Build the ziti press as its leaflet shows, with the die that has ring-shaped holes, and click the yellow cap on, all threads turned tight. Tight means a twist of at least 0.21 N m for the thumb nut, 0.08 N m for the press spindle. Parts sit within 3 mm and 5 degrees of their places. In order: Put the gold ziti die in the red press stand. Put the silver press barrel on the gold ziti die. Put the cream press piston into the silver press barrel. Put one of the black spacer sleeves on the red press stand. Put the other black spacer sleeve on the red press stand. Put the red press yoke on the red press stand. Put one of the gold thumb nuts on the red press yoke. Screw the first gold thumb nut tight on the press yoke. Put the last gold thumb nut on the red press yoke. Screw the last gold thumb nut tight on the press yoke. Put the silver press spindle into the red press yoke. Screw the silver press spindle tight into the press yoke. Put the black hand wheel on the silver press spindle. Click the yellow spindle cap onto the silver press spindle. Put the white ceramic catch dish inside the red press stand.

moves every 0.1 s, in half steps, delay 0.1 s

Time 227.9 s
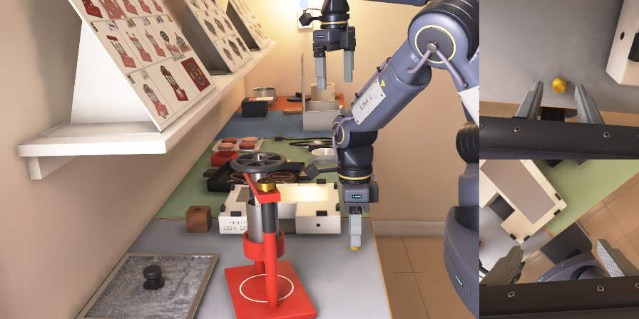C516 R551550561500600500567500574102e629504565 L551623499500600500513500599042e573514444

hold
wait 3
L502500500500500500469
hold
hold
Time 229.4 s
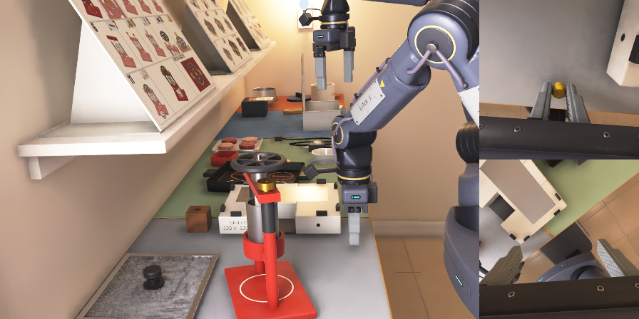C516 R551550561500600500567500574102e629504565 L549618497500600500513500599019e576512439

L455404462500498500500
L455404460
L455406462
L455402460
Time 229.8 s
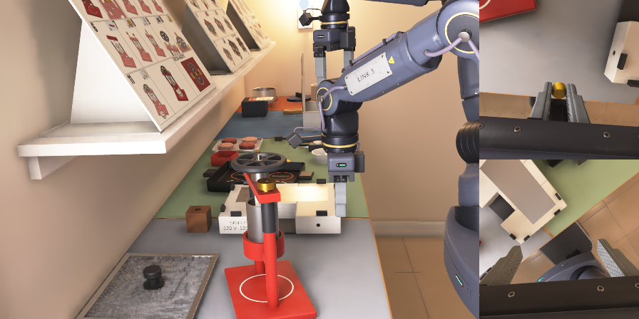C516 R551550561500600500567500574102e629504565 L540598490500600500513500599019e583509430

L455404460
L455404462
L455406462500498500500
L455404460
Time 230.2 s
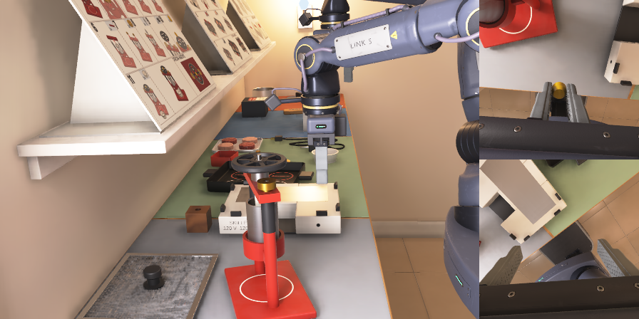C516 R551550561500600500567500574102e629504565 L530577482500600500513500599019e585508427

L453410460
L448414455
L438432443498498500500
L430456435e455524503
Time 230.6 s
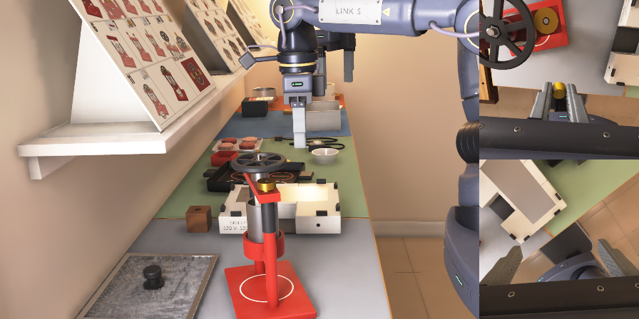C516 R551550561500600500567500574102e629504565 L519558473500600501512499599019e582510427

L427478431
L435496436500498500500
R502498500 L456514457
L478526479
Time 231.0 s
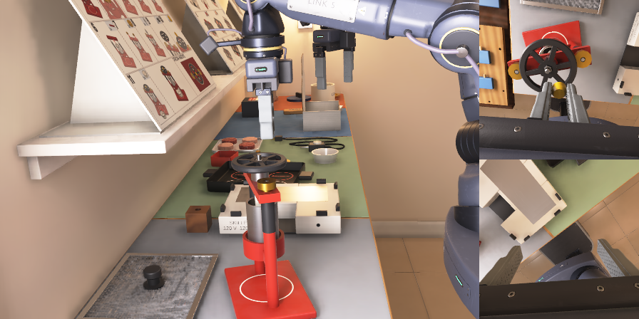C516 R551550561500600500567500574102e629504565 L505554459500600501511499599019e573515427

L494520491
hold
hold
hold
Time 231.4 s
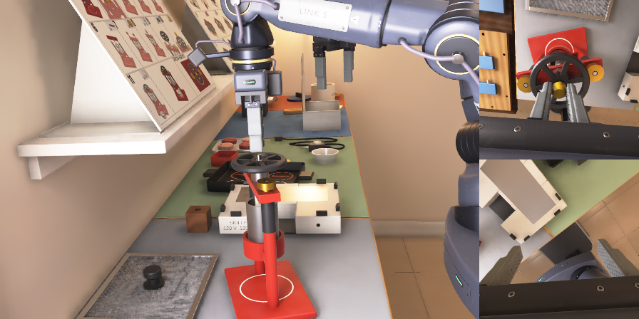C516 R551550561500600500567500574102e629504565 L503558457500600500511500599019e573515426

L504502501
L506506500
L506508500
L504508501
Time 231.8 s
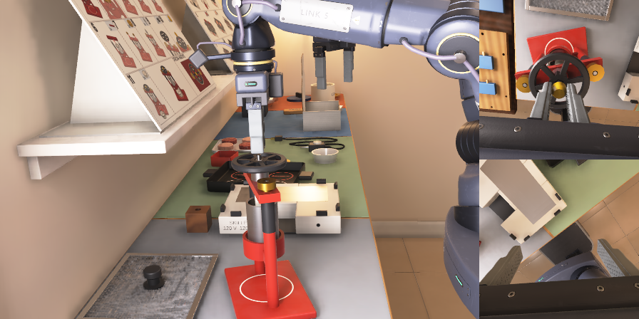C516 R551550561500600500567500574102e629504565 L503559458500600500511500599019e574515426

L502508500
L502508500
L502510500
L502510500
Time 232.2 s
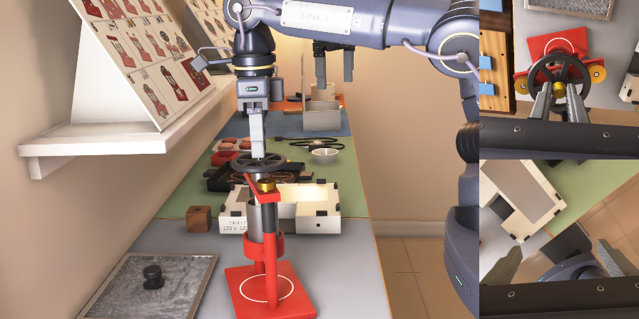C516 R551550561500600500567500574102e629504565 L503561458500600500511500599019e574515426

hold
hold
L504504499
L504508499
L502510500
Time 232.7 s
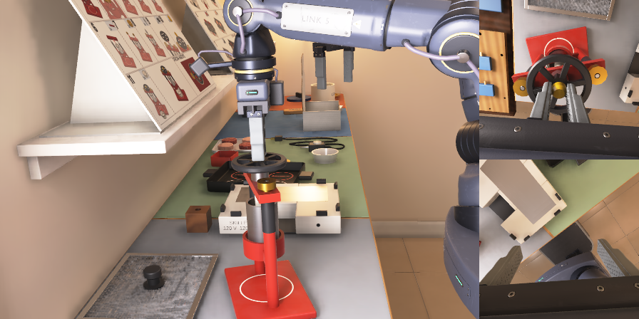C516 R551550561500600500567500574102e629504565 L503562458499600500511500599019e574514425

L502514500
hold
hold
L502508501
L502502501
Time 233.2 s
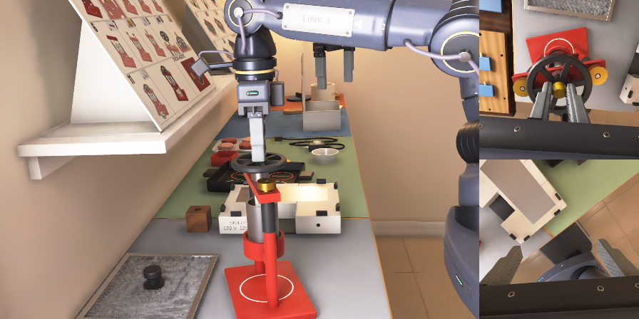C516 R551550561500600500567500574102e629504565 L503562458499600500511500599019e574515425

L502500500
L502498500
L502496500
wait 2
R501502506503506503506 L502496501500500500511
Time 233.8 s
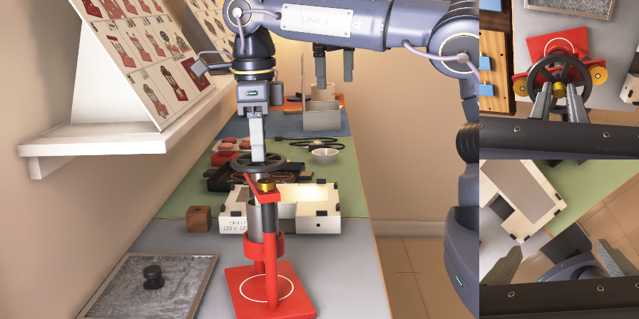C516 R551550561500600500567500574102e629504565 L503562458500600500511500599019e574515425

R501506512506514509500
R502508516511522512500
R501510522514528513500 L504498499
R500512525516530513500
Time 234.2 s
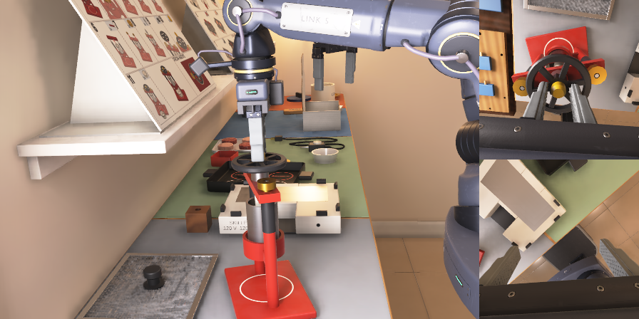C516 R551552564494600506575500566108e633504566 L503562458500600500511500599030e574515426

R500514527517530512500
R501516529517530512500
R501518531519530512500 L502496500
R502518533519530510500 L502476500
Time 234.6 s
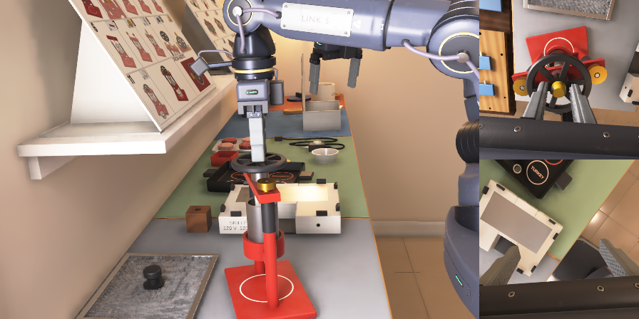C516 R551555570489597520588501547108e636504566 L503562458500600500511500599030e574515426

R500520535518530508500 L505458495
R501524539520530505500 L515460478
R502526543520530505500 L528470454
R505528544520530505500 L542480428
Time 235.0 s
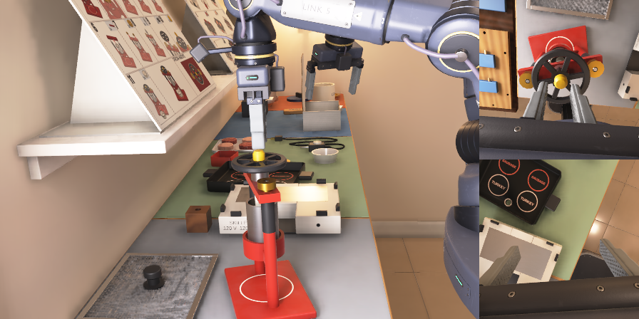C516 R550560578490593536596500526108e634504566 L505555455500600500511500599030e577513424

R505530544522530505500 L552486411500502500500
R502534549521530503500 L558488401
R503538555521530501500 L558488401500502500500
R506546566521528501500 L555488406
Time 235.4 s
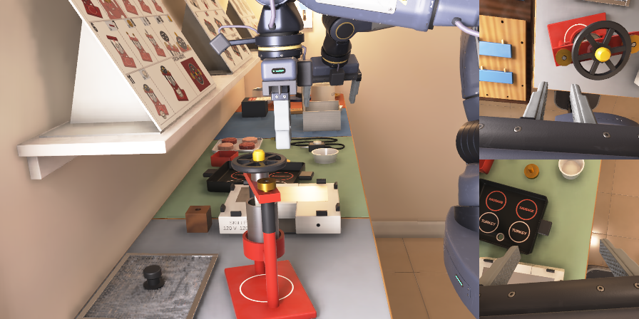C516 R551567588498586551600500504108e628504565 L516552436500600500512500599030e592508414

R509554576518526500500 L554488408498502499500
R509560586512518499500 L545488425
R509560586506510500500 L531492449500502500500
R510564588504504501500 L518496473
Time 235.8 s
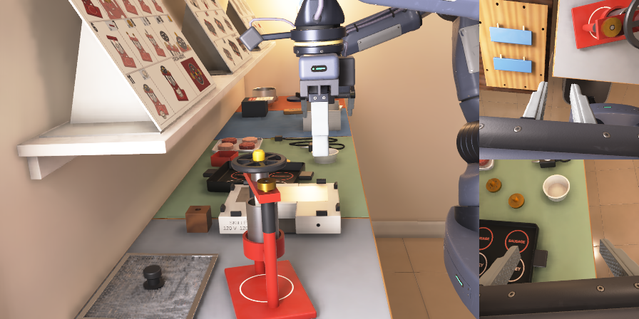C516 R552579605507580560599500488108e620505565 L525550418500600500513500599030e603506410

R509564586 L508498492
R510564588
R510562588
R510564588
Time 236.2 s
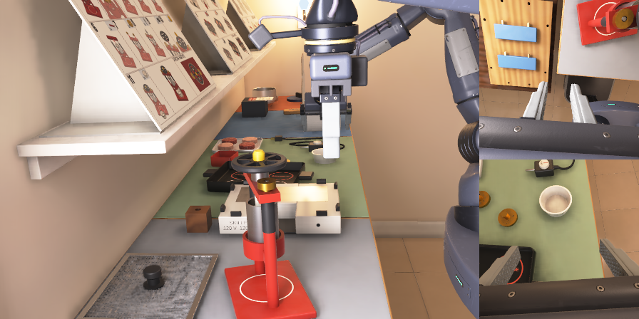C516 R554593624508579561599500486108e613508568 L527549416500600500513500599030e604506410

R510564588
R510562588
R508558582
R506546566
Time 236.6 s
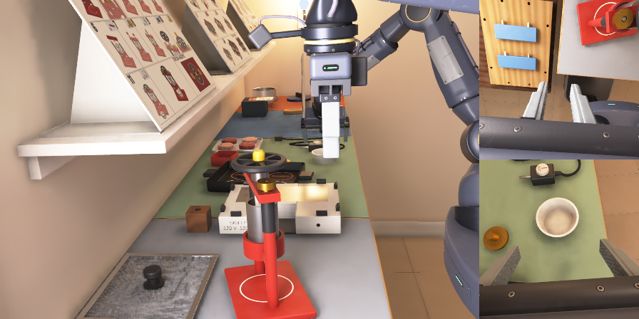C516 R556607642508579561599500486108e603514574 L527549416500600500513500599030e604506410

R506534548
R502516524
hold
hold
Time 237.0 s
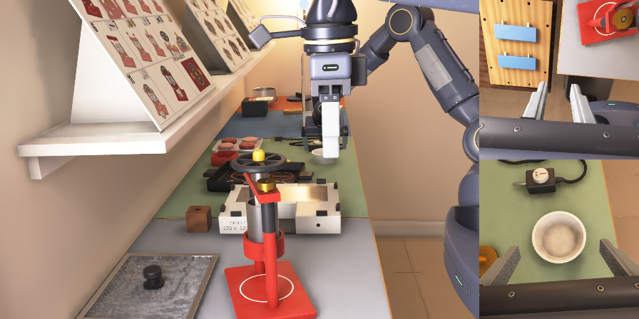C516 R557613651508579561599500487108e600517577 L527549417500600500513500599030e604506410

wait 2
R502498500
hold
R502496501
hold
R502498500
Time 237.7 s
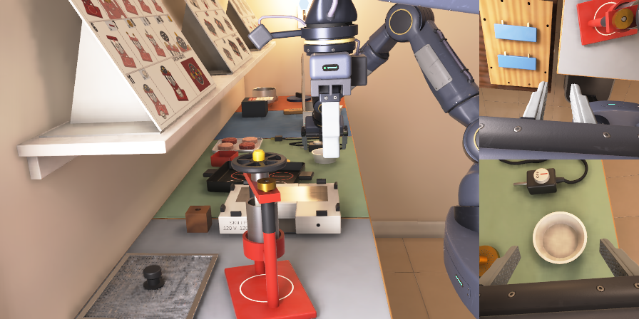C516 R557613651508579561599500487108e600517577 L527549416500600500513500599030e604506410

hold
hold
R503516512
R506534523
R507540529
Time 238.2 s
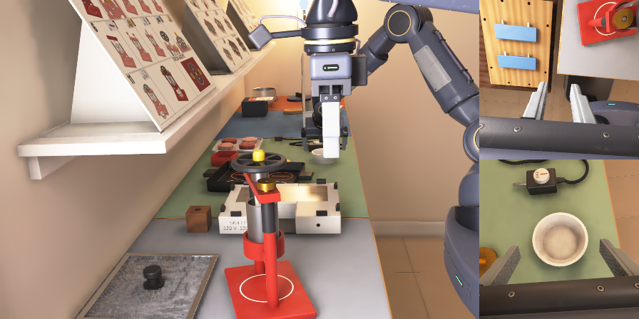C516 R557616653508579561599500487108e598519579 L527549416500600500513500599030e604506410

R506532525
R503518514
R503504503500500500500
hold
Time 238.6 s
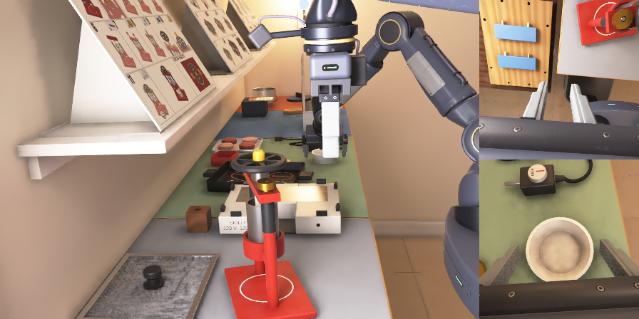C516 R557621657508579561599500487108e595522581 L527549416500600500513500599030e604506410

hold
R502500500500500500470
hold
hold
hold
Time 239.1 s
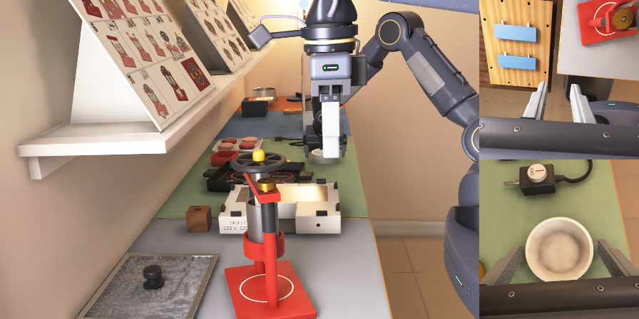C516 R558621657508579561599500487088e595522581 L527549416500600500513500599030e604506410

hold
hold
R501494498
R500478492
R498462482500496500500
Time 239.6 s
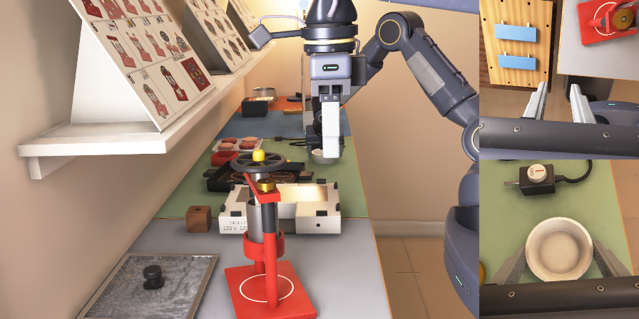C516 R558621657508579561599500487086e596521580 L527549417500600500513500599030e604506410

R493460456500488500500
R487464429500480500500
R484468409500476500500
R481468398500474500500
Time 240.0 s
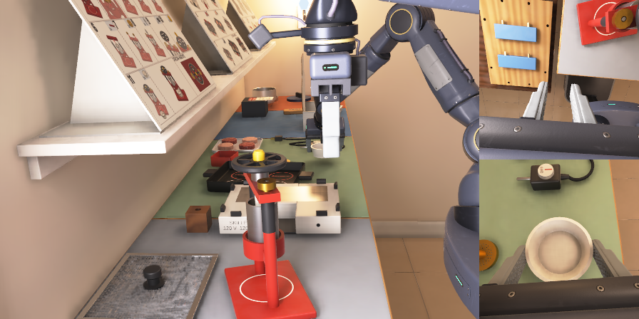C516 R555613646501579562600500497086e603514574 L527549416500600500513500599030e604506410

R480468394500472500500
R479468392500472500500
R482472395500472500500
R482474395500472500500
